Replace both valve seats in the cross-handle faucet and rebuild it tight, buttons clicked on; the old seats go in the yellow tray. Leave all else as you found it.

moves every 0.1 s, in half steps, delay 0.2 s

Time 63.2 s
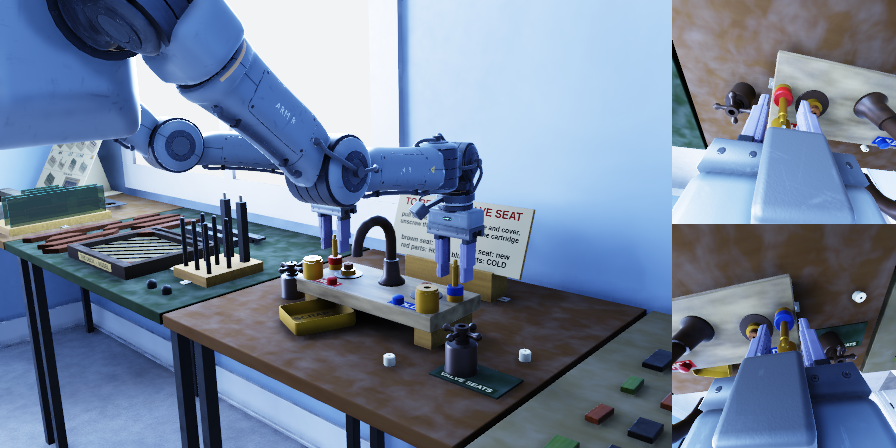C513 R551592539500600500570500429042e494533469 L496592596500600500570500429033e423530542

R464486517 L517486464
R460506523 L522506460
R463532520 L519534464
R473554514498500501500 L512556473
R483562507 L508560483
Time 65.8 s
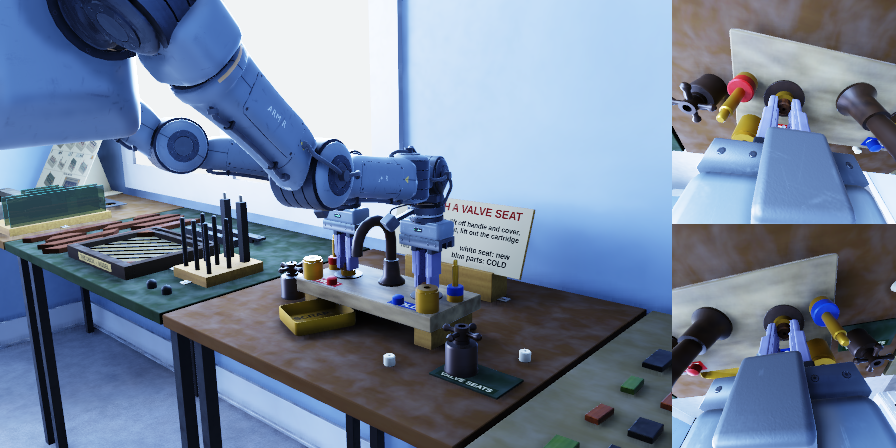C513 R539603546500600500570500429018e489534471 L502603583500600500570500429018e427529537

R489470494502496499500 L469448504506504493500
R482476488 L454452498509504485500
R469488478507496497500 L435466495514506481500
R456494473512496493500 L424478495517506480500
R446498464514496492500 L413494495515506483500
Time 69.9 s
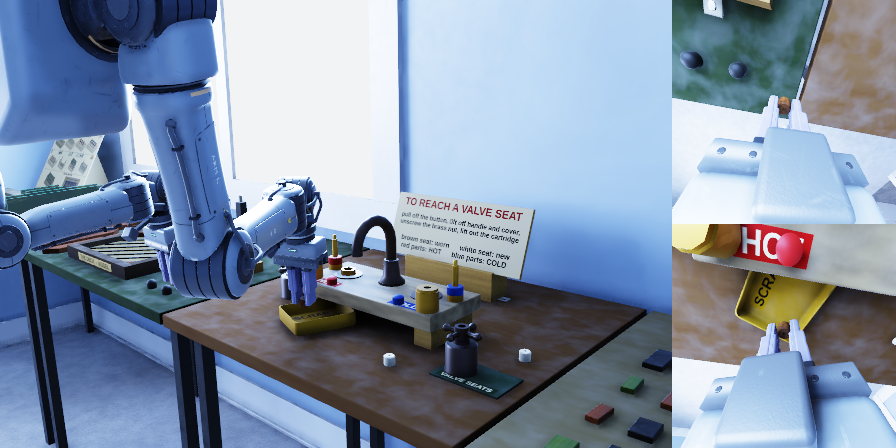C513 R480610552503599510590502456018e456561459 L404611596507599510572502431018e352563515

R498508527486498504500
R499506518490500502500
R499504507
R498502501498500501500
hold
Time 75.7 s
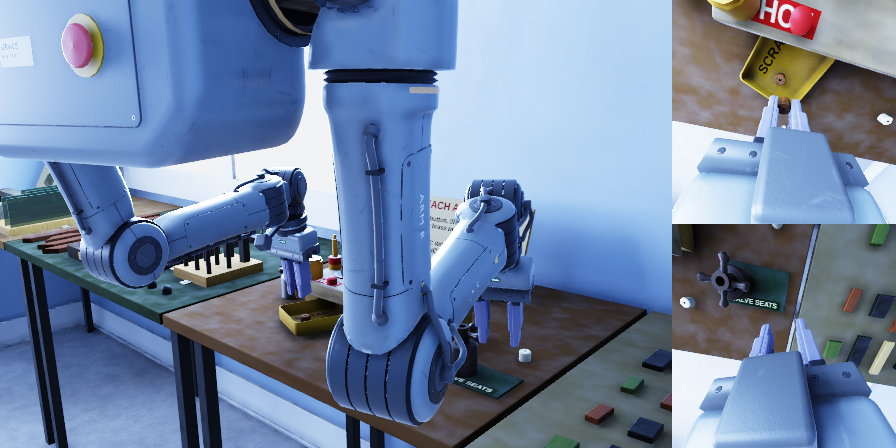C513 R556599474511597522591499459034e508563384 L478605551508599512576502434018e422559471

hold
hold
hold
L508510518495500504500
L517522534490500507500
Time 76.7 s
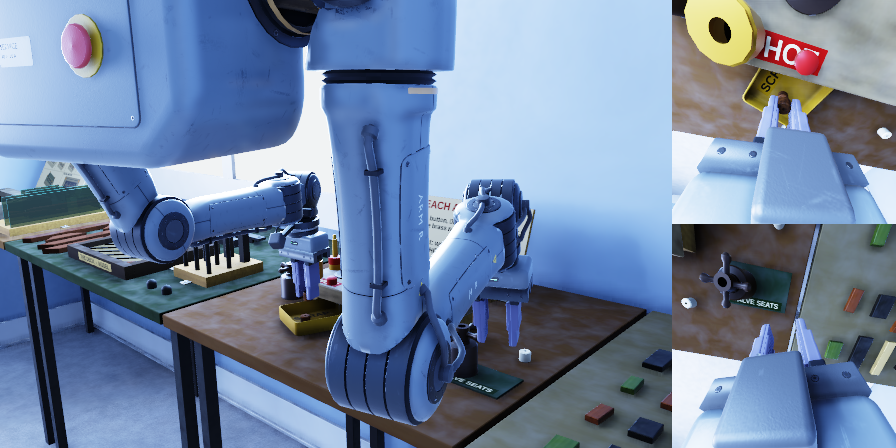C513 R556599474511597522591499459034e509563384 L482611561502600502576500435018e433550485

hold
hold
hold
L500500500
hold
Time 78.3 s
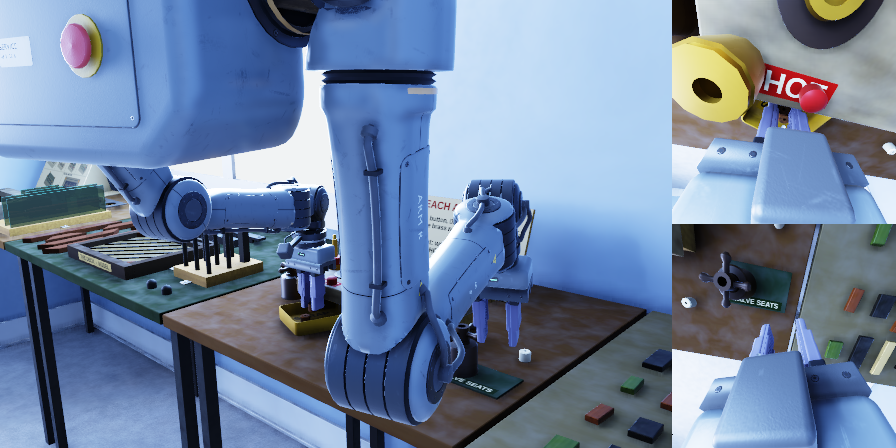C513 R556599474511597522591499459034e508563384 L483619564500600500576500435018e436547489

L500508500
hold
hold
L500500500500500500514
hold
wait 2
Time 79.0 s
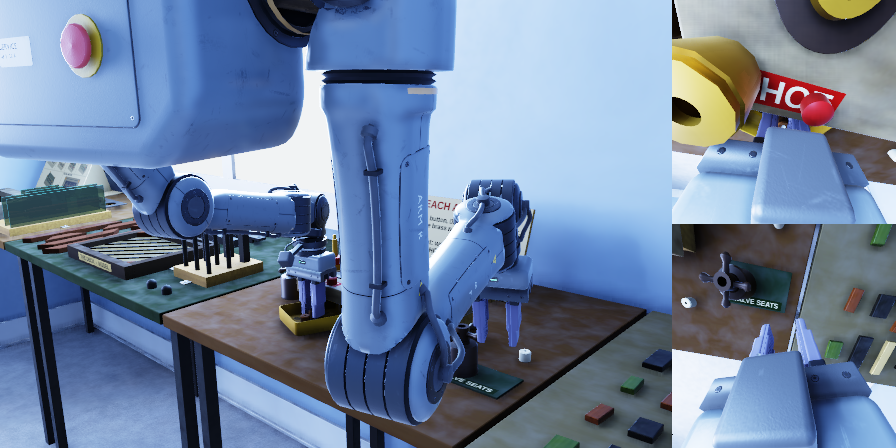C513 R556599474511597522591499459034e508563384 L483621564500600500576500435018e436547489

hold
hold
R501502502 L499496498
R508508514499504503500 L501480491
R515514526495508504500 L502466484
R513508521 L503474488500502500500
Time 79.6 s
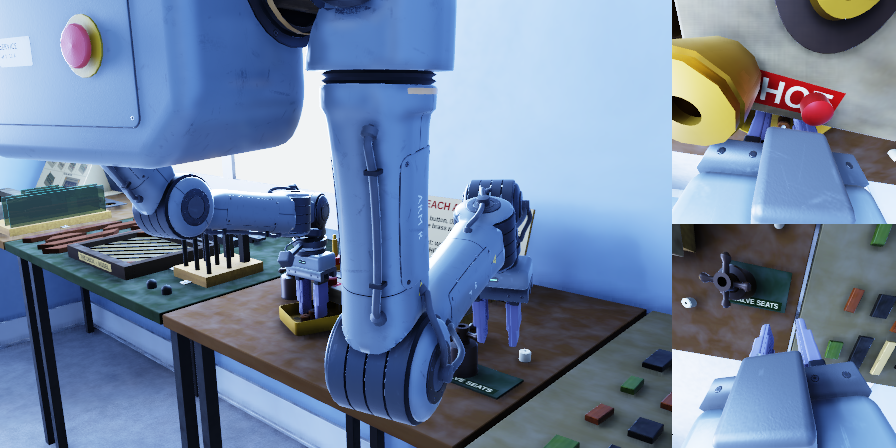C513 R556600475511597521591499458034e509563385 L483620563500600500576500435032e436548488

R505502507 Le491504499
L499500498
Le490502507
R510508513499504503500 L504494483
R521520534495512504500 L508486451500502500500
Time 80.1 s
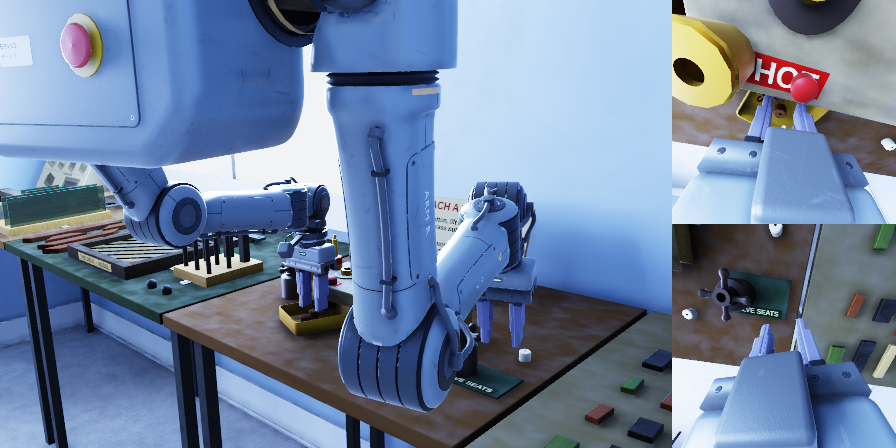C513 R558601478510598519590500456034e511563388 L483616561500600500575500434032e433549487

R529526548492516506500 L519488422
R533528551491516508500 L529494410500502500500
R532528554492516508500 L536500405498504501500
R532528554492516506500 L541504407498504501500
R530526550492516506500 L549506412499504498500
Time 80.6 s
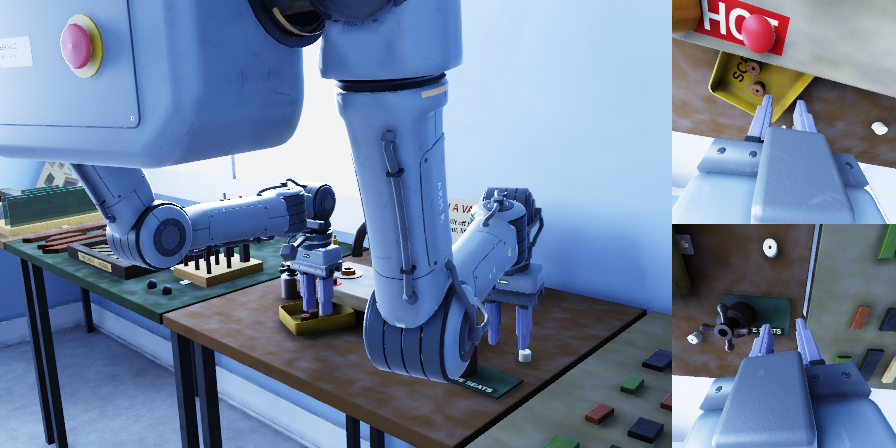C513 R565607489506599512584502445034e520559404 L488614544500600501574501433032e429557474

R528524547493514505500 L558506417499504498500
R524522542493512505500 L563506423
R522520536494512502500 L566508431500504500500
R520516531494510502500 L563508443
R515514526494508502500 L558506452498502501500
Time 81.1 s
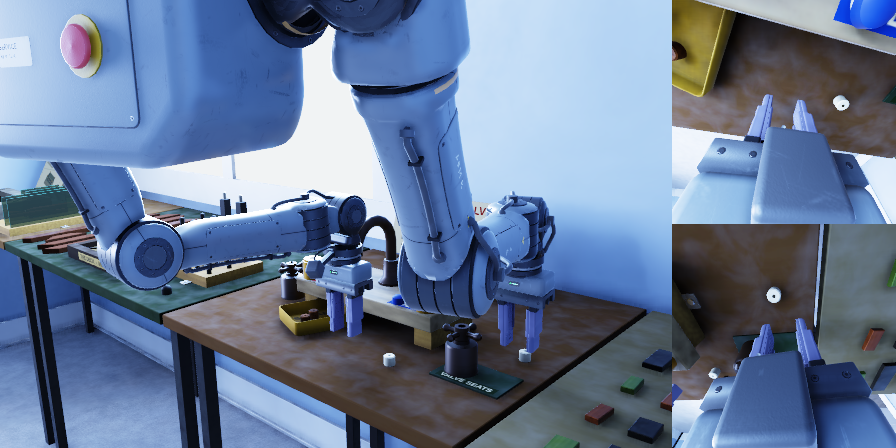C513 R572614500502600505576501435034e528552418 L501615522500600500572500431032e430558467

R514510522496506502500 L548506464498502501500
R510508518498504501500 L539508475
R507506510498504501500 L525510483
R502506506 L515506489
R502502504 L507502495
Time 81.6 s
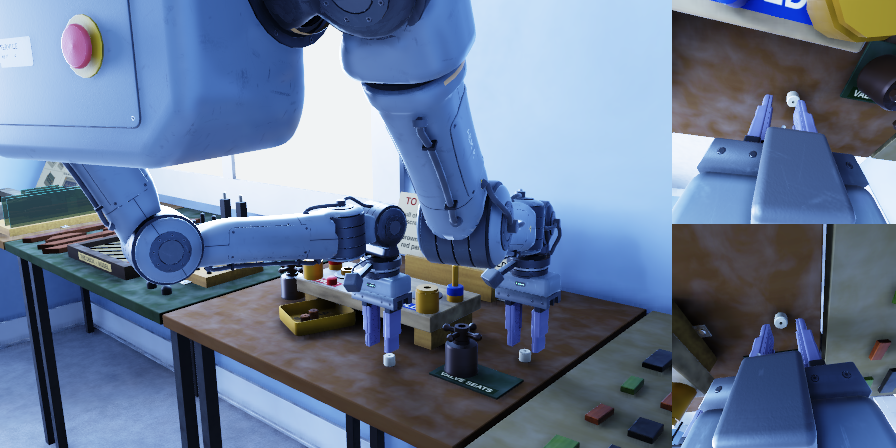C513 R576618507500600500571500430034e535542430 L516618510500600500571500429032e438555465

L501502497500502500500
L500500500
hold
hold
hold
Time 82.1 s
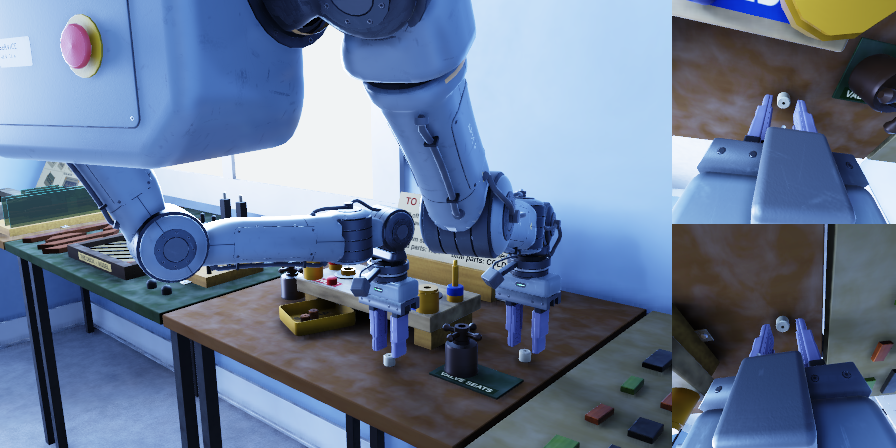C513 R577618508500600500570500429034e535541431 L518618509500600500570500429032e439555465

R499510503 L500510500
R499520503 L500520500
R498520501 L500520500
R498514501 L500514500
L500508500
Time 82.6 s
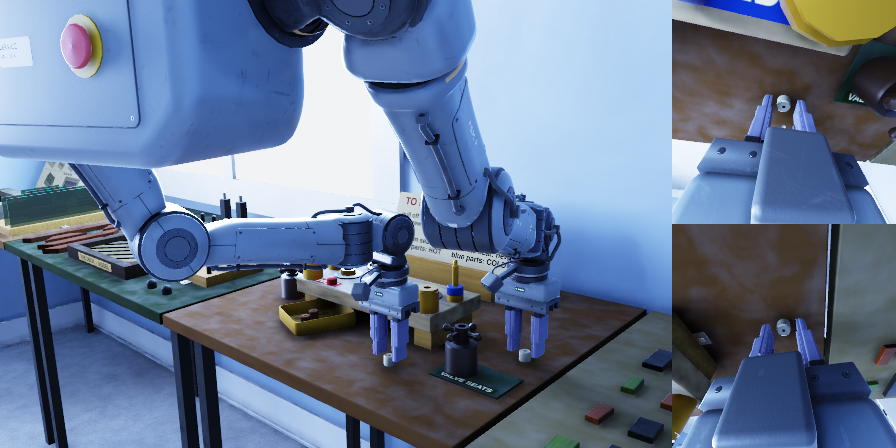C513 R576621508500600500570500429034e535540432 L518621509500600500570500429032e439555465

R501502502
L500500500
R500500500501500502474 L500500500500500500476
hold
hold
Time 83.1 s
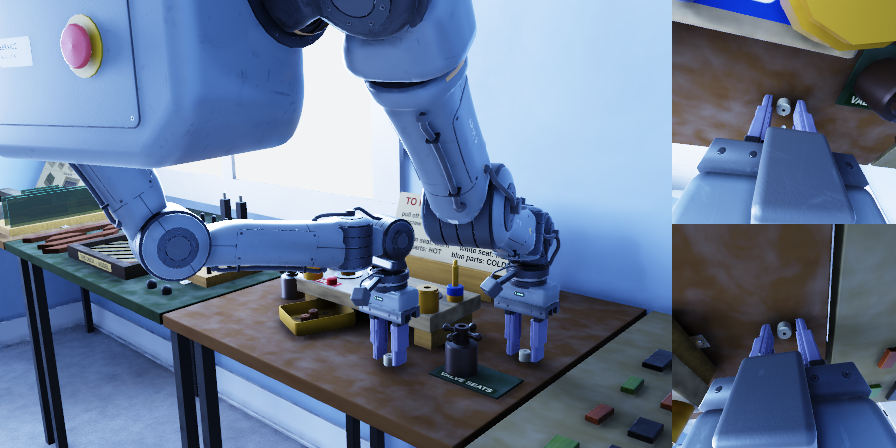C513 R576622509500600500570500429034e536539433 L518622509500600500570500429032e440555465

hold
hold
hold
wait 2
R491484493502498499500 L495490504502496499500
R479468487504496498500 L489480509501494497500
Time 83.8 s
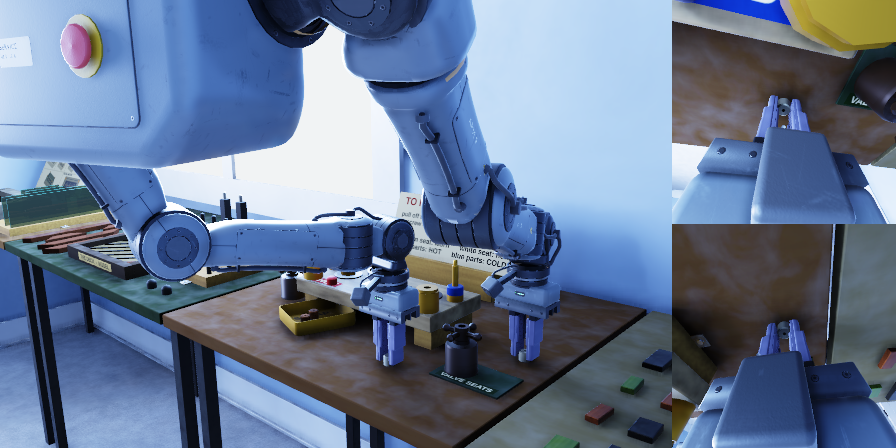C513 R576622509499600500570500429018e536539433 L518622509500600500570500429018e440555465

R463456479507492497500 L478478514501492497500
R450446474509490496500 L470480521501492497500
R441442469509490496500 L464480528503490497500
R438440467511490495500 L457480531503488497500
R437444464514490496500 L457480531503490497500
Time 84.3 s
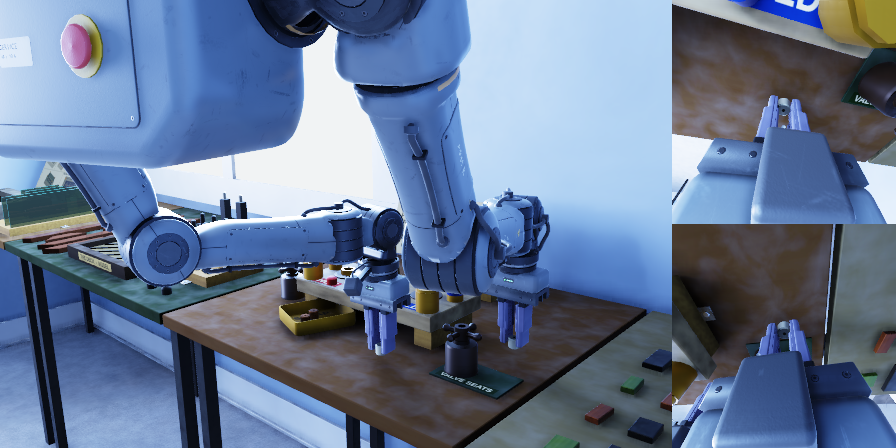C513 R569613504502600505574502433018e528550421 L514618512502600501574499433018e436557465

R435454465514490496500 L460482530503490497500
R435470465511490495500 L466484527503490497500
R438482467511490495500 L469486524503492497500
R446490471509492496500 L473488522503492497500
R458494477507494497500 L477490518
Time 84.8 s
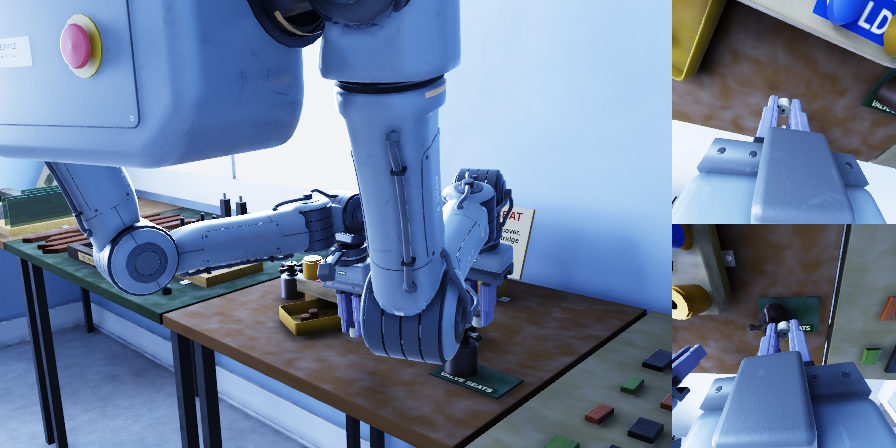C513 R550599494506598518581506442018e514561399 L502612521505600504581498441018e426560464

R477496488 L487494510500496500500
L497498503500498500500
R500500500
hold
B500501500
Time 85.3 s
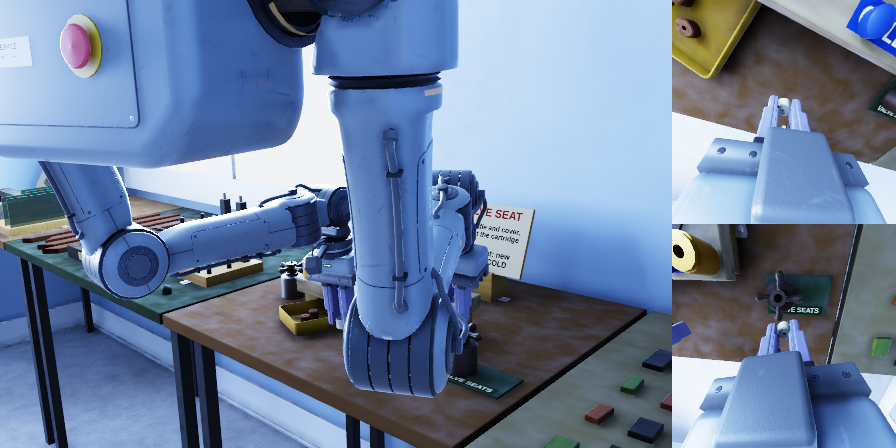C513 R542598490507597523583507445018e512562393 L498610524507600506583498444018e425560464

B501507497
B502517492
B503530487
B505541483
B506550479
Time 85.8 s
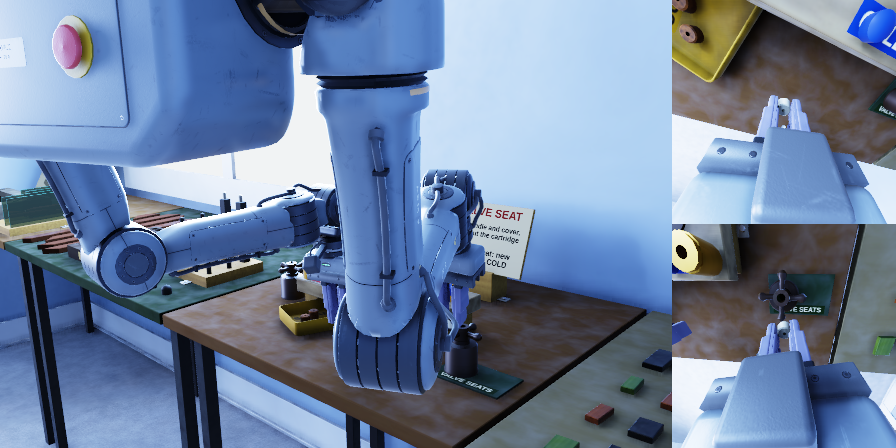C513 R539598492507597523582507443018e506563396 L496610527507600505582498442018e421560469

B507557475
B508561473
B508563473
B508562473
B507558474
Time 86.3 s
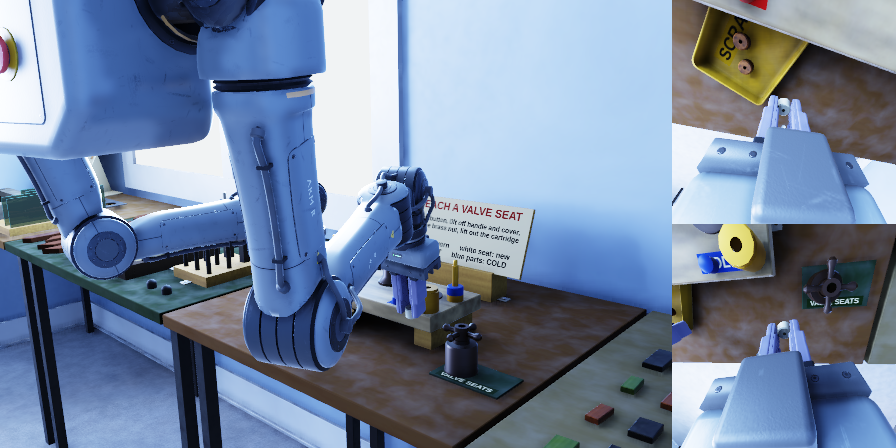C513 R525598504509597522577507437018e487563408 L485610543507600505577498436018e407560487

B506552477
L501500497 B505544481
B504535485
B503524490
B502511495
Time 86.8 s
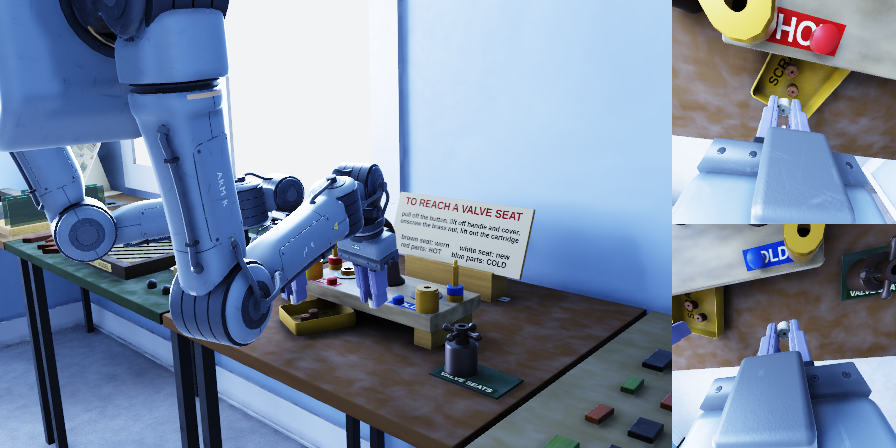C513 R511598518511597521571507430018e462562428 L474610560508600504570498429018e390560515

hold
hold
hold
hold
hold
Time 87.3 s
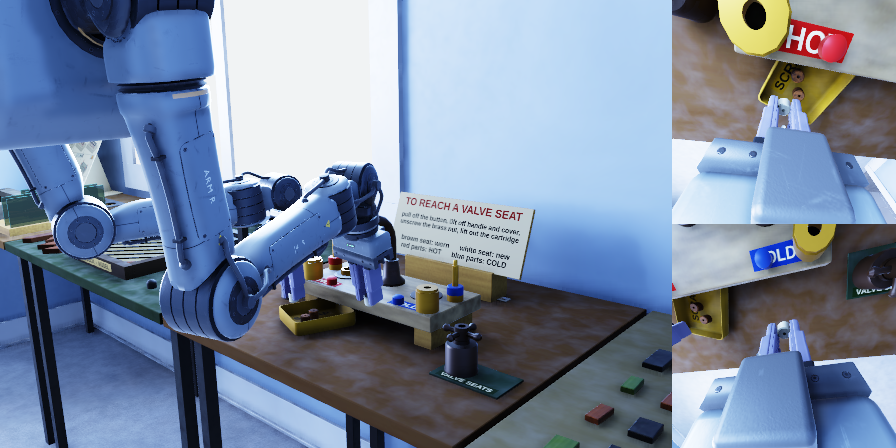C513 R510598518511597521570507429018e460562430 L474610561508600504570498428018e389560517

hold
hold
hold
R518498516496500502500 L520482507
R537496536491500504500 L542464513499500503500
R559490557490500507500 L562448524
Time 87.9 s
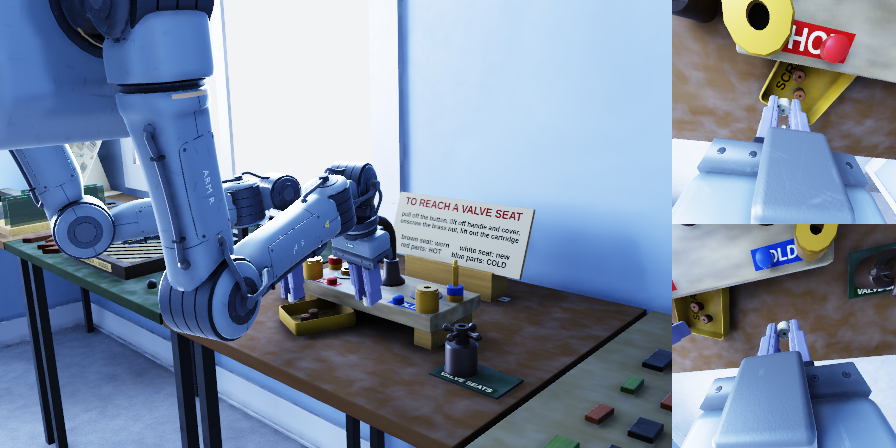C513 R510598519511597521570507429018e461562432 L474610561507600504570498428018e391560518

R569490566488500507500 L570442531500500500500
R567494567485500506500 L567456541498500501500
R566496563485498506500 L564474549497500503500
R561498557488498507500 L558490556496500506500
R551502548490500507500 L549500555497498508500
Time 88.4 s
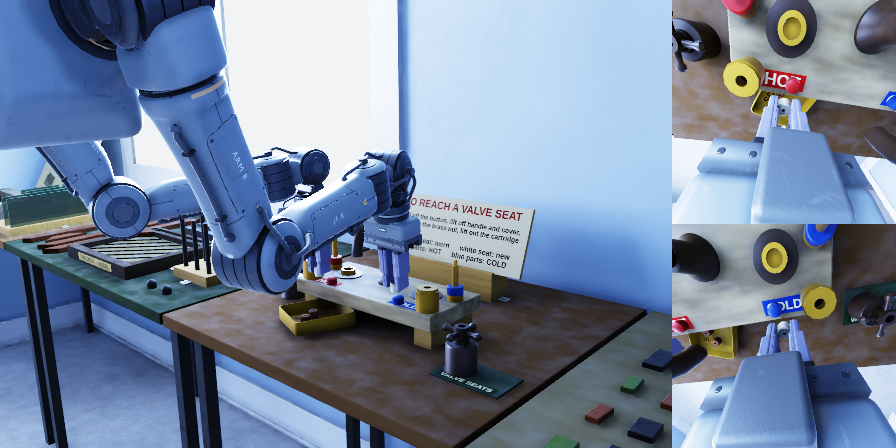C513 R527596535505600508570503429018e478550456 L491598570506600503570498428018e410549527

R537510536493500503500 L536506548498498505500
R526516526494500502500 L523510538499500503500
R514520513496500502500 L512516523499500503500
R507520506 L508518514
R503522501 L502520506
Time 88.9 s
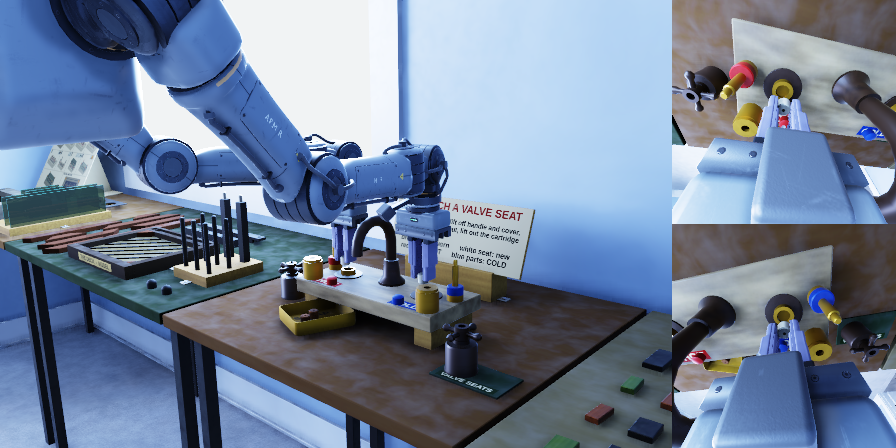C513 R538598546500600500570500429018e489535470 L501599582500600500570500429018e424534537

R503520501 L499520503
L501512502
R500504500 L500504500
hold
hold
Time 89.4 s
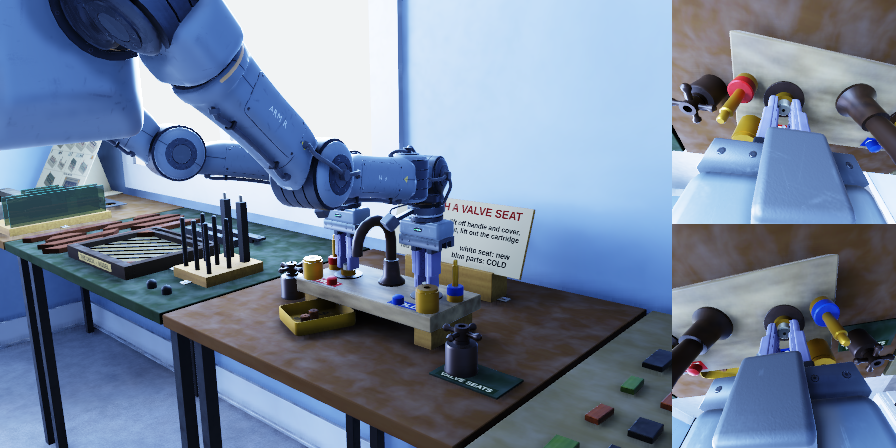C513 R539603546500600500570500429018e490534471 L502603584500600500570500429018e426532538

hold
hold
R499502498500500500516 L500502500500500500516
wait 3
R500500500
R501498502
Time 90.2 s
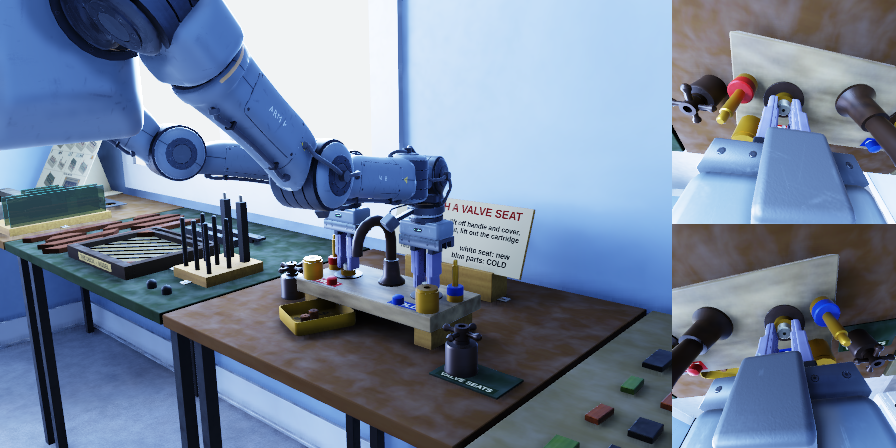C513 R539603546500600500570500429034e489534471 L502603584500600500570500429032e426532538

R503482501500500500506 L501482502500500500505
R502454499 L499454503
R507434497 L497434508
R513430495 L492430512
R522440491502500499500 L487440521500500500500
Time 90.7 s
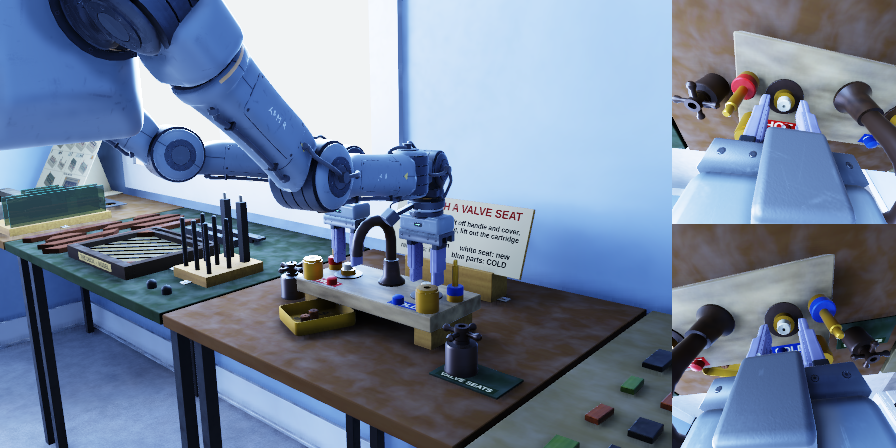C513 R539596546500600500570500429040e489535470 L502596584500600500570500429039e424533538

R531456485 L483458531501500497500
R535480481500500500503 L481480536501500497503
R535500481 L480500535499500503500
R530524483498500501500 L482522529
R521544487 L487542521
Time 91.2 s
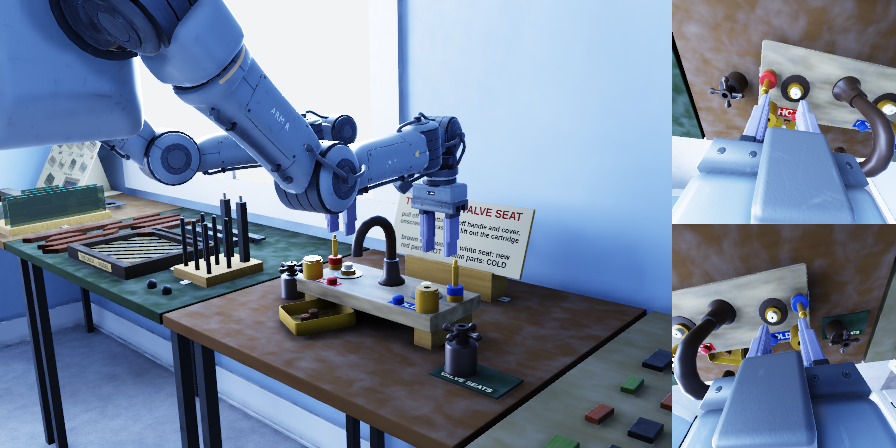C513 R547585542501600501570500429040e493534469 L498585592501600500570499429039e422534541

R511550491498500501500 L492550512
R507544495 L495544509
R506532500 L499532507
R504520498 L499522503
R501510497 L500512500
